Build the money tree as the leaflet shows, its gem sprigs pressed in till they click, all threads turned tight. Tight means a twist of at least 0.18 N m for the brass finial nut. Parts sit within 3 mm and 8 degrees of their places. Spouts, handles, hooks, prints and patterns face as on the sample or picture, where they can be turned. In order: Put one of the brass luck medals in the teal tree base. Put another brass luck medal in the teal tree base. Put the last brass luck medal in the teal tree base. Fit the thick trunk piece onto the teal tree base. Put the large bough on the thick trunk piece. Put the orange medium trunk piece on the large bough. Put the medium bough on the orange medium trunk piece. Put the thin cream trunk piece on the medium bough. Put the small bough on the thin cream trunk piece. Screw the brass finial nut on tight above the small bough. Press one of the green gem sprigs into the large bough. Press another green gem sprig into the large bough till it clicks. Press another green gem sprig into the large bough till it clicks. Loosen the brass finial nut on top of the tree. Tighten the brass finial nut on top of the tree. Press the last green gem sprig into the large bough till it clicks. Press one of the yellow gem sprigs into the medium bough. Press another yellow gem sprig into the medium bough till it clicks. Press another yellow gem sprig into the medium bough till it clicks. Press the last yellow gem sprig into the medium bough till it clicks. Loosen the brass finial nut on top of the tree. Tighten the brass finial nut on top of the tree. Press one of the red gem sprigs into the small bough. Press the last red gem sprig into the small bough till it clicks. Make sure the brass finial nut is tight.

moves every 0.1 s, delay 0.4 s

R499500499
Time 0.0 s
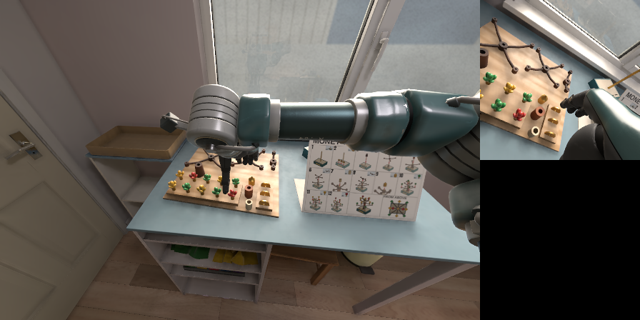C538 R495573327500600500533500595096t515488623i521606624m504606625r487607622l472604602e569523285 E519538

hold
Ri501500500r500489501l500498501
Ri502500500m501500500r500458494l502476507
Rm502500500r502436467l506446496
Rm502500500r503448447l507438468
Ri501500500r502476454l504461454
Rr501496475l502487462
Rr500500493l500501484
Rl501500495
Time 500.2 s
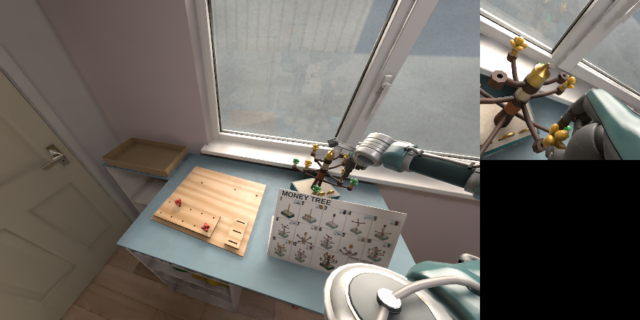C540 R603613363502600505557495582011t515527624i516562625m507545563r490543556l478542551e615545263 E470540

hold
R500499499
hold
hold
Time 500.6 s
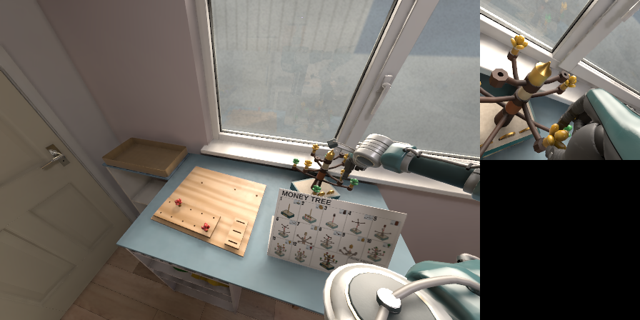C540 R603615363502600505557495582011t515527624i516562625m507545563r490543556l478542551e615545263 E470540

R499501499
hold
hold
hold
R499501500
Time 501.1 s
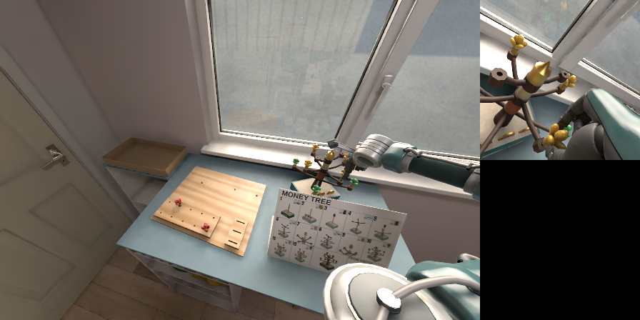C540 R603615363502600505557495582011t515527624i516562625m507545563r490543556l478542551e615545263 E470540

R499503499
R499503499
R499503499
hold
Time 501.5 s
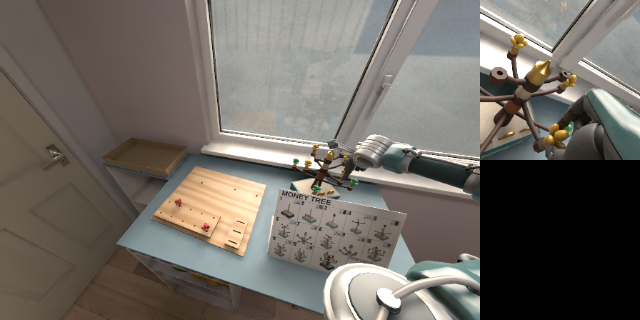C540 R604615363502600505557495582011t515527624i516562625m507545563r490543556l478542551e615545263 E470540

hold
hold
R498499499t500503499i500497499
Rt500501500i500499500
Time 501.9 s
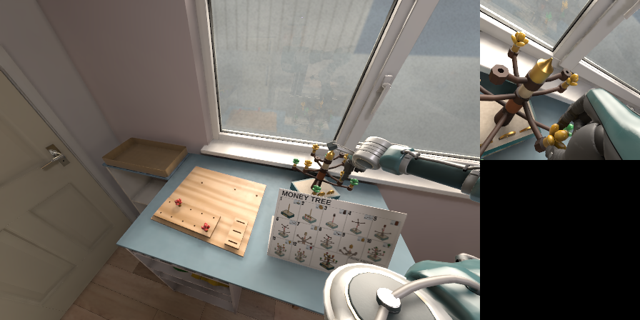C540 R604617363502600505557495582011t515527624i516562625m507545563r490543556l478542551e615545263 E470540

Rt500499500i500501500
R499499499t500498500i500502500
Rt500498500i500502500
Rt500497500i500503500
Rt500495500i500507500m500500502r500498503l501498502
Rt500496500m500500504r500499503l500499503
Rt500499500m500500506r500498506l501498505
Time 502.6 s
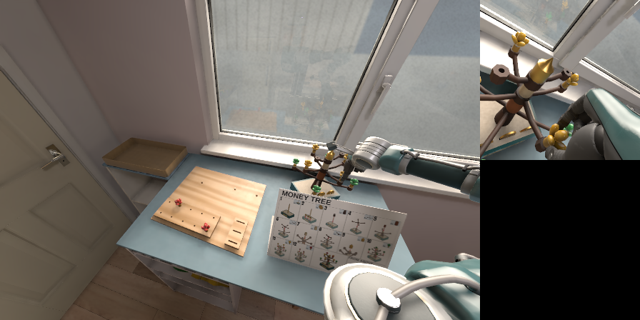C540 R603617363502600505557495582013t515526624i515563626m507545564r490543556l478542551e615545264 E470540

Rt500501500m499500506l500500504
R499499499m499500506
R499498499m500499505r500500502l500500502
R498496499m500499503r500500502
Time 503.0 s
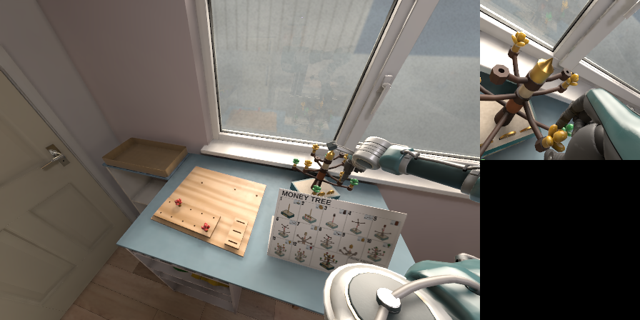C540 R603617363502600505557495582020t515522624i515568626m507545565r490542557l478541552e615545263 E470540

R498494499499500500500r500500502
R498492499498500500500r500500502l501500501
R498491499497500501500
R497491499497500501500l501500501
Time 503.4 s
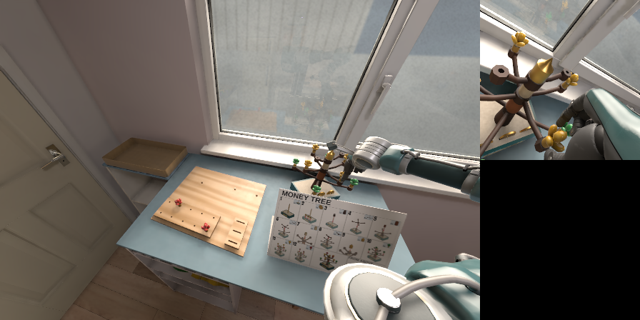C540 R603616363502600505557495582021t515522624i516571626m506544572r490541562l478540557e615545263 E470540

R498492499498500501500r500499501
R498495499l500499501
R499497499
R499499499499500500500
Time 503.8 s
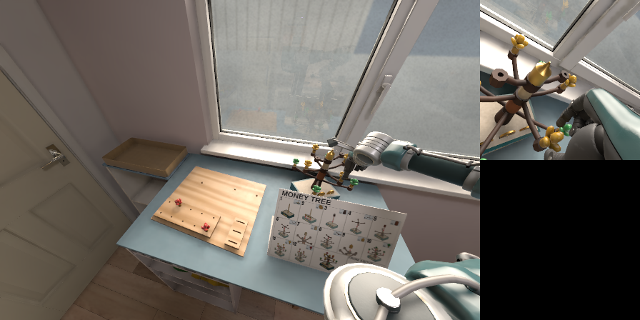C540 R603613362501600502557497582020t515522624i516571626m506543574r490541565l479540558e615545264 E470540

hold
R499500499500500500500
R499501499t500505500i500494500
R499502498500498500500t500511500
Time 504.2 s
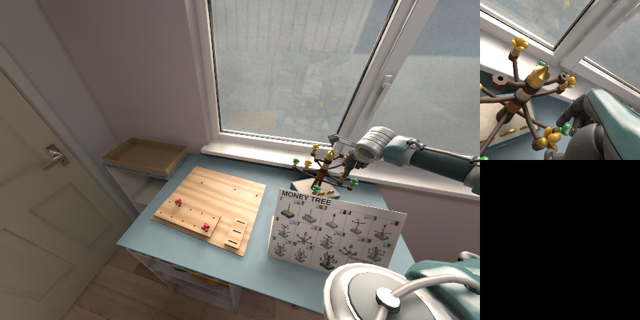C540 R603611362500600500557499582020t515522624i516571626m506543574r490540566l479539559e615545264 E470540

R498504498
R499504499500498500500t500504500i500494500
R499505500i500497500
R499505499t501507498i501490497m500500499r500500499l500500499
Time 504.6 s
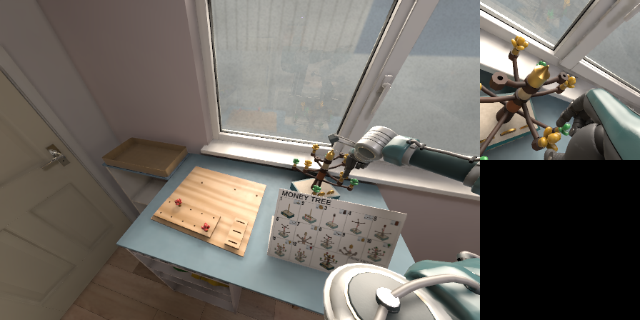C540 R603611362500600500557500582019t515523624i516570626m506543574r490540566l478539560e615545264 E470540

R498505499t502518494i503481493m500500497r500500497l501500497
R498506499t501513496i502487495
R498507499t501516495i502484494m500500497r500500497l501501497
R498509499t502518494i503482493m500500497r500500497l501501497
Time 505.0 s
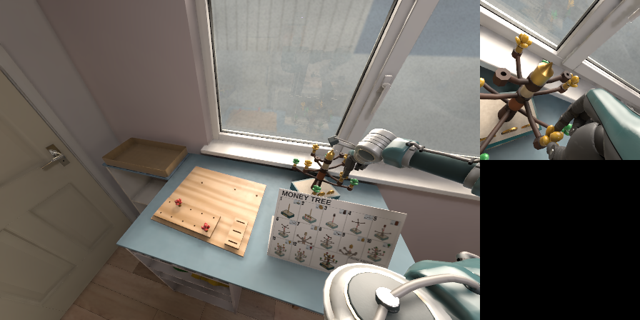C540 R603613362500600500554500584007t515531624i516563626m506543574r490540566l478539560e615545264 E470540

R499510499t502520493i503479492m500500497
R499510499m500500497r500500497l500500498
Rt502519493i503480492m500500497r500500497l500500498
Rt502518494i503481493m500500497l500500498
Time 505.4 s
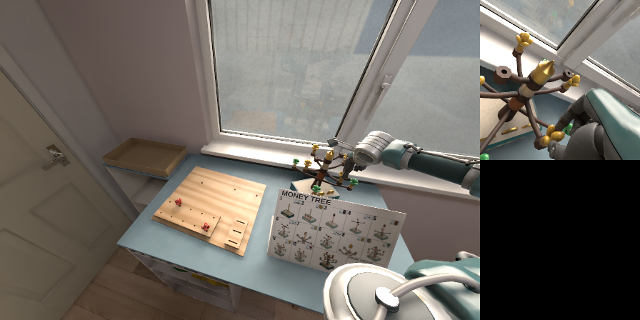C540 R603615363500600500554500584004t515534623i516561625m506543571r490540563l479539557e615545265 E470540

Rt502517494i503482493m500500497r500501498l500501498
Rt503524490i505475489m500500497
R498511499t503526489i505473488m500501498r500501499
R498513499m500501498r500501499l500501499
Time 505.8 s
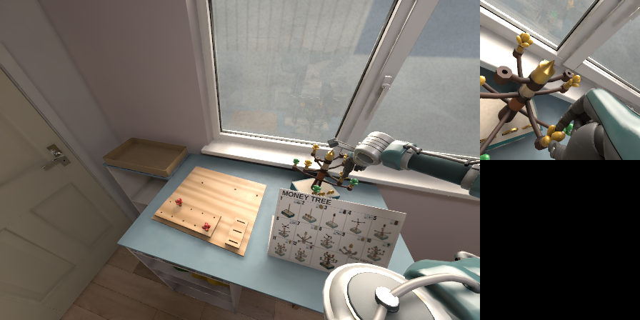C540 R603615363500600501554499584003t515534623i515561625m506544567r490540560l479540554e615545265 E470540

R498514499
R498515499
R498515499i504474488r499501499
Rt503524490i504475489
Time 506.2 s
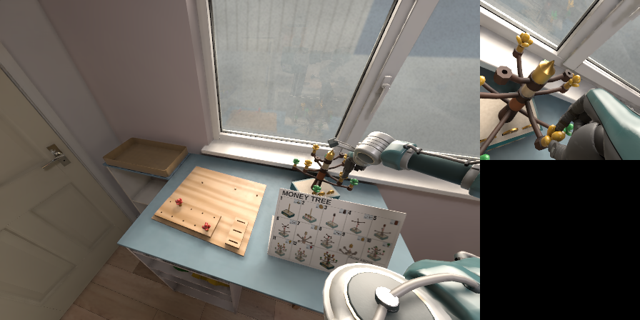C540 R603615363500600501554499584003t515534623i516561625m506544564r490541558l478541552e615545266 E470540

hold
hold
R498514499t503523491i504476490r500501499
R499513499
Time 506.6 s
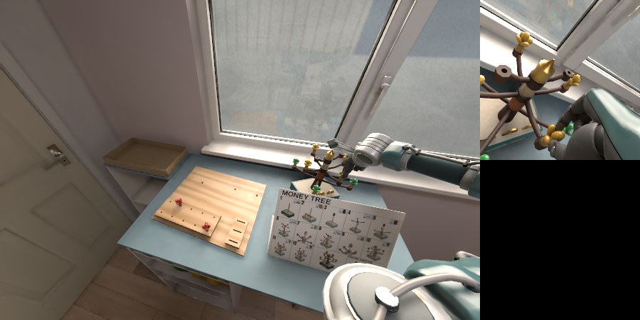C540 R604615364500600502554498584003t515534623i516560625m506545563r490541557l478542551e615545266 E470540

R500512499
R500511499
R500510499
hold
hold
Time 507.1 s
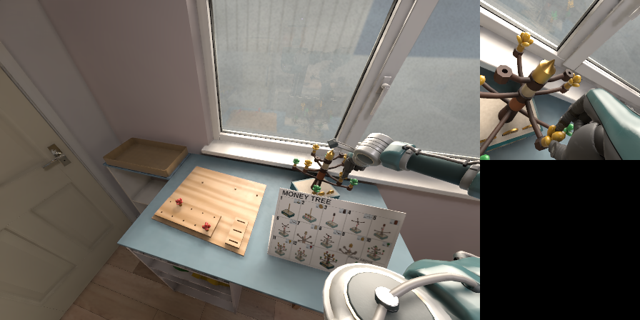C540 R604615364500600502554498584003t514534623i516560625m507545563r490542556l478542551e616545266 E470540

R500508498
R501506498
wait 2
R500506498t503522491i504478490
hold
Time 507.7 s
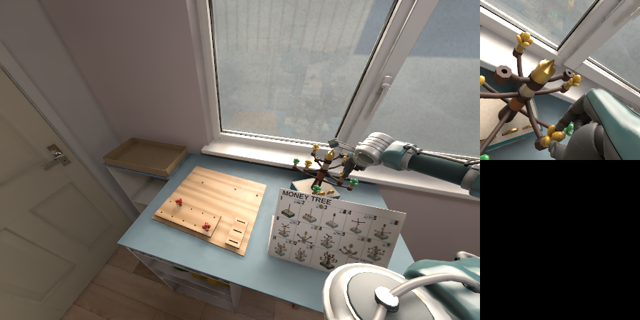C540 R604615363500600501554499584003t515534623i516560625m507545563r490543556l478542551e615545265 E470540

Rt503521492i504478491
R500504498t502513496i502486495m500500502r500499502l500499501
R499502499t501497500i500502500m500499507r500498506l500499503
R499501499t500486501i499514501l501497506
R499500499t500484501i499516501m500499509l501498507
R498499499t499483501i499517500r500500502
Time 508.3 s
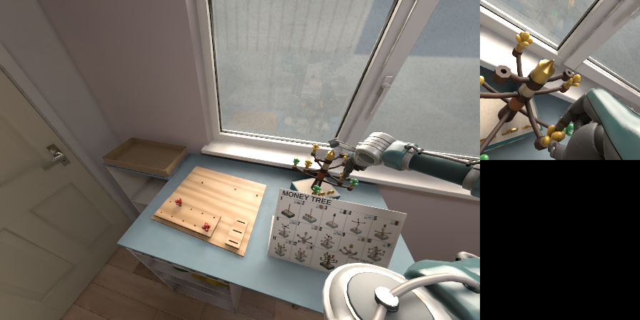C540 R604615363500600501554500584004t515534623i516560625m507545563r490543556l478542551e615545265 E470540

R497497499t500492501i500506500r500500502
R498497498t500499500i500501500r500500502
R499496498i500498500r500500502l500500501
R499489499i500498500r500500502
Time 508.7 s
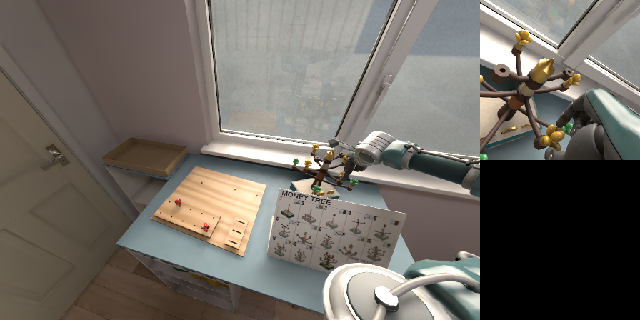C540 R603615362500600500554500584022t515521624i515573626m507543572r490541562l479539557e614545264 E470540

R501482500t500501500r500500502e501503497
R511479503
R524483507
R534499511
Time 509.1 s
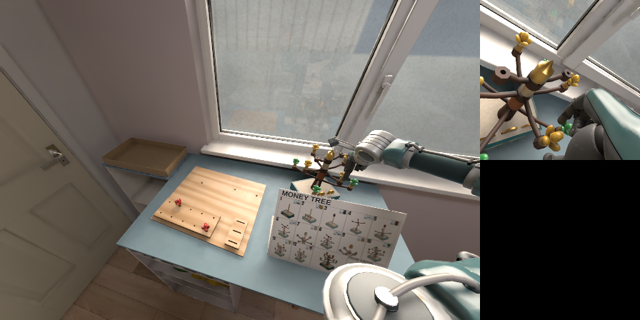C540 R603614362500600500554500584027t515517624i515576625m507543574r490541564l478539559e615544264 E470540

R537517512
R534530510
R527535507
R515531504
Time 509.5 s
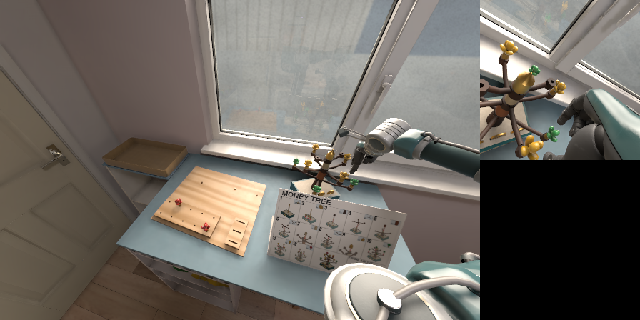C540 R610606365500600500554500584026t515518624i515575625m507543574r490541566l478539560e615545263 E470540

R505522501
R500512499
hold
hold
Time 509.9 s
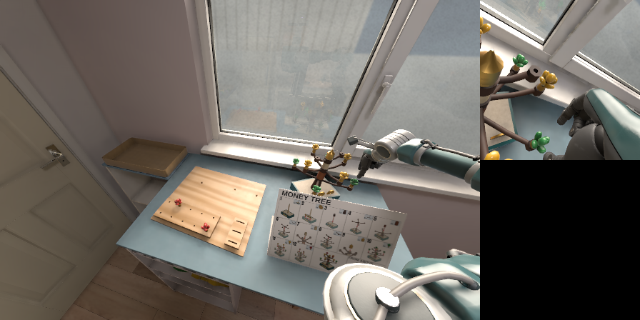C540 R624619369500600499554501584026t515518624i515575625m507543574r490541566l478539560e614547267 E470540

hold
R499505499
R499511499
R499516499
R499518498
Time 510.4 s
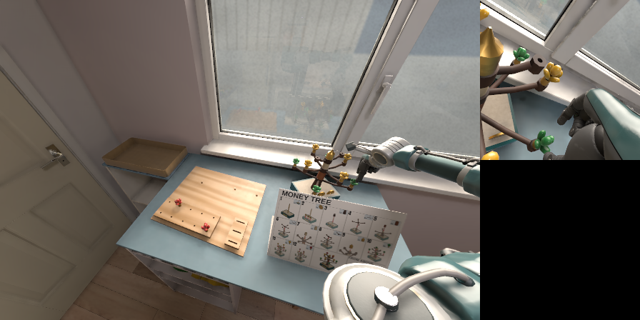C540 R625624369500600500554500584026t515518624i515575625m507543574r490541566l478539560e614548269 E470540

R498515498501500499500
R499510499
R500506500
R501503502
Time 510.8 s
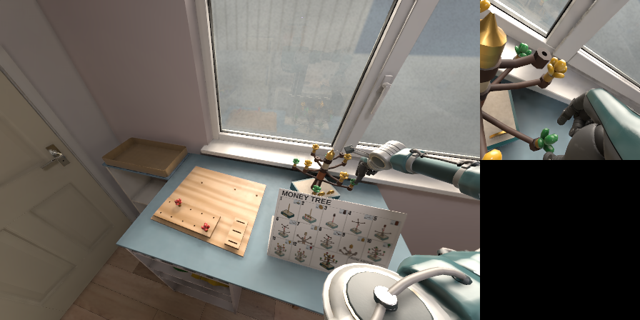C540 R625628369500600500554500584026t515518624i515575625m507543574r490541566l478539560e613548271 E470540

R501501503
R501500503
R501499503
R501499502
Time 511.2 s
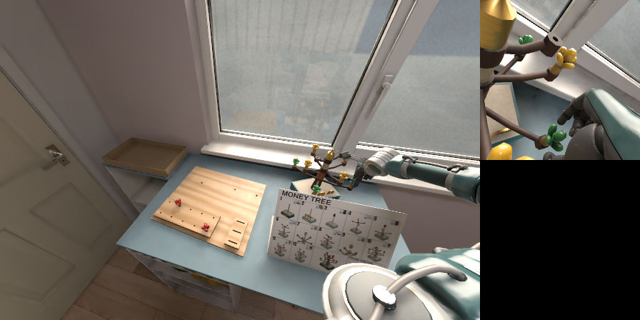C540 R625634370501600500554499584026t515518624i515575625m507543574r490541566l478539560e613549273 E470540

hold
Rt500502500
Rt500503500
hold
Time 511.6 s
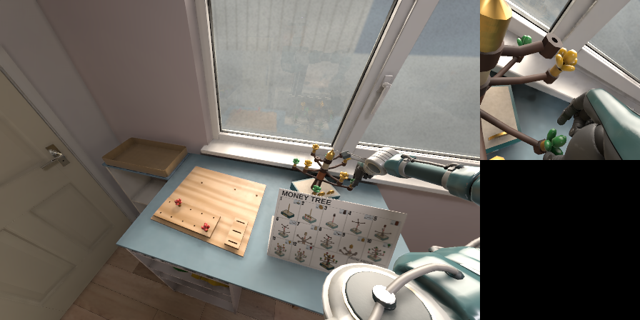C540 R626634371501600500554499584027t515517624i515575625m507543574r490541566l478539560e613550274 E470540

Rt500504500
R500499501
Rt500504499
R500499501t500505499
Rt500506499
Rt500507499
Rt500508499
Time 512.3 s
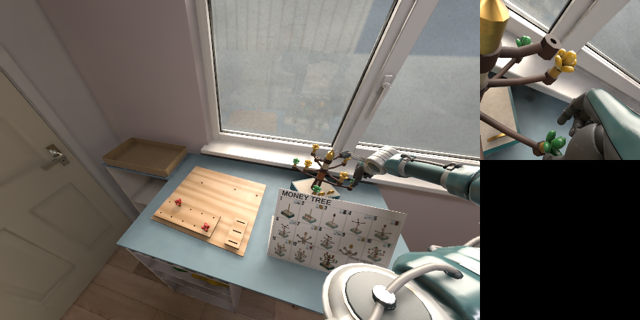C540 R627634372501600500554499584028t515516625i515575625m507543574r490541566l478539560e613550275 E470540

hold
R500500500t500509499
R500501501
R501501501t500510499
R501501501
Rt500511499
Rt499512499
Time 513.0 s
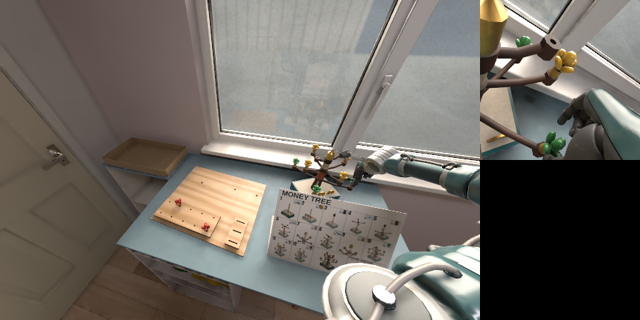C540 R627634372501600500554499584029t515515624i515575625m507543574r490541566l478539560e613550275 E470540

hold
R500501501t499513499
Ri500501500
R499500498
R497499495
R495498493
R495496492
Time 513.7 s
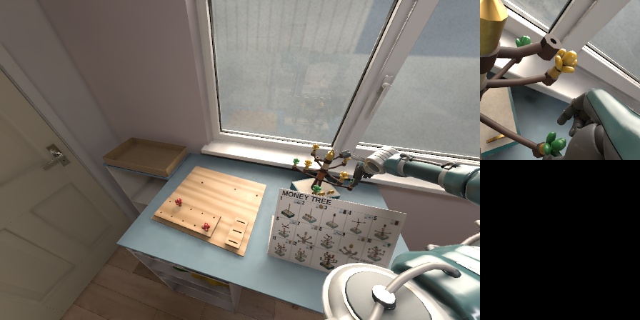C540 R627634373501600500554499584029t515515625i515575625m507543574r490541566l478539560e613551276 E470540

R496488494
R497478497500501500500t499503499e502499493
R497469500499505502500t500499499e502502493
R495466501499509503500t500492501e501502497
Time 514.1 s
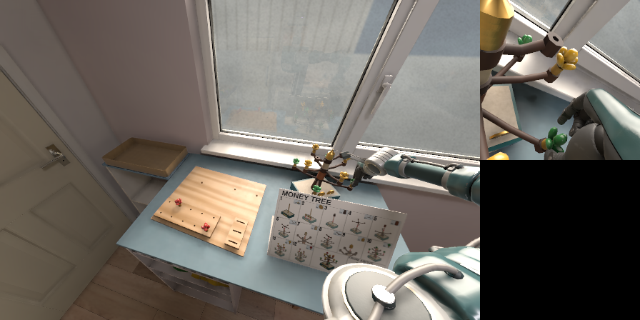C540 R625634370501600500554499584022t515523624i515576625m507543574r490541566l478539560e613550274 E470540

R491468504498512504500t501491501e499502504
R488472507497515505500e497504512
R486475509497516505500t500496500
R485478509497516505500t500498500
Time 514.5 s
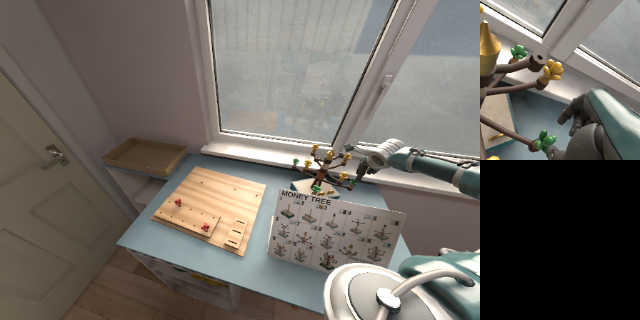C540 R625624370499600500559501581018t514526623i515576625m507543574r490541566l478539560e614549270 E470540

R485480509497516505500
R484481508497517505500
R484481508498517505500
R484482509498516505500
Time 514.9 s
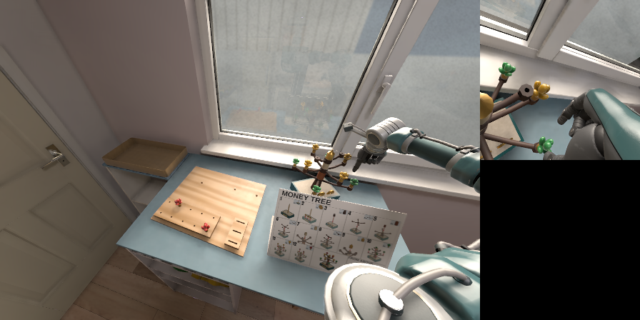C540 R620612373491600497575508566027t515518624i515576625m507543574r490541566l478539560e613550273 E470540

R484482509497516505500
R483483509497516505500
R482483509497516505500
R481484509497516504500
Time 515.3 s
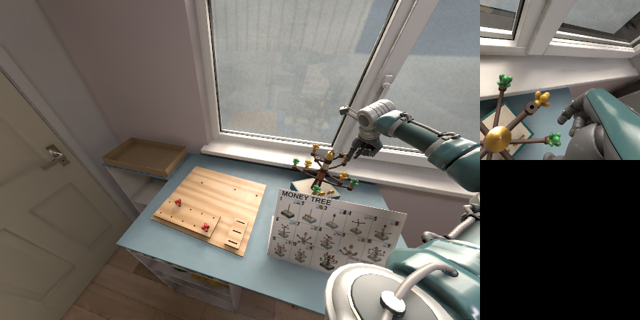C540 R613604377482598497588517545027t515517624i515576625m507543574r490541566l478539560e610553282 E470540

R478486510497516505500
R478490511498516505500
R483501508498513503500
R490512503498509502500
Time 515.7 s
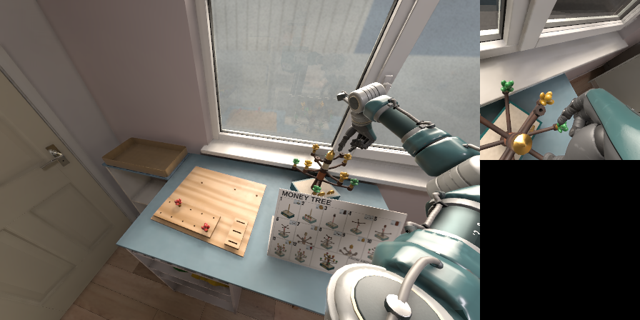C540 R607597381475597497594525525027t515517624i515576625m507543574r490541566l478539560e605558293 E470540

R497510499499505501500
R500503498
hold
hold
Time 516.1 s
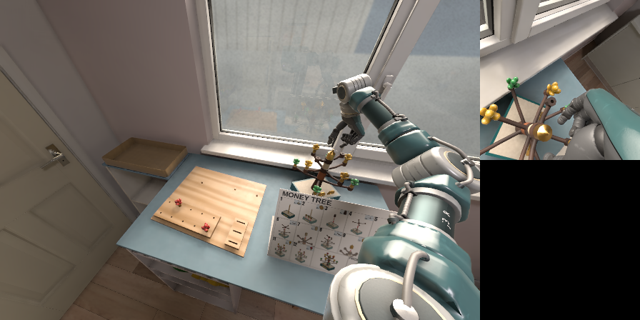C540 R598595386467595500595533500027t515517624i515576625m507543574r490541566l478539560e597561304 E470540

hold
hold
hold
R499499497
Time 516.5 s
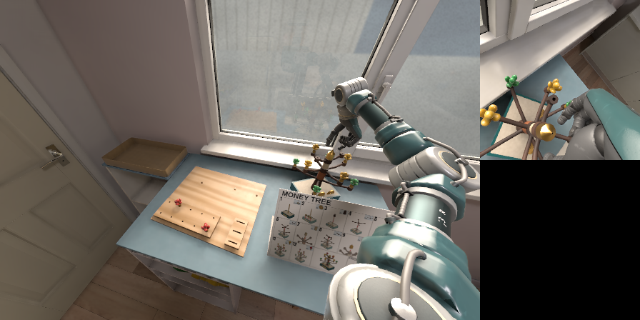C540 R597597386467594500594533497027t515517624i515576625m507543574r490541566l478539560e596561305 E470540

hold
hold
hold
R500499498t500499500i500502500m500500501
Rt500493501i502509501m499501512
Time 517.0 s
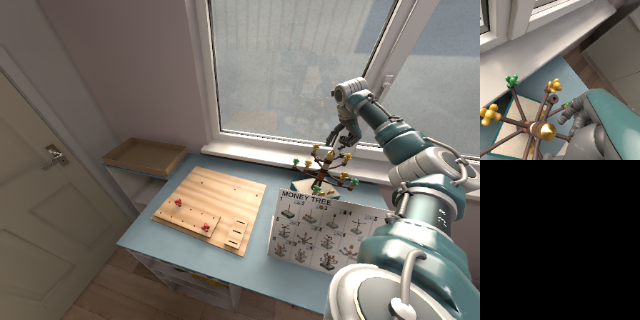C540 R597597386467594500594533498027t515517624i515576625m507543574r490541566l478539560e596561305 E470540

Rt500483502i504516502m498514535
Rt500475500i505524500m499537547
Rt500478497i506521497m501558538
Rt500486497i505513497m501546518
Rm501528502
Rm500512499
